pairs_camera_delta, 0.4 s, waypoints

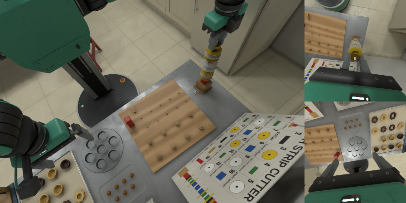R -221 131 427, 12 43 90, -81 56 -16, 110. L 210 -191 523, 13 43 90, 82 -55 15, 27. Camera 1457, -13 -43 -90

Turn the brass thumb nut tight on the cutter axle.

R: position x=+0 y=+0 z=+0 | L: position x=+0 y=+0 z=+0 rotation rx=+6.1 ry=+20.4 rz=+42.9 grip=-27
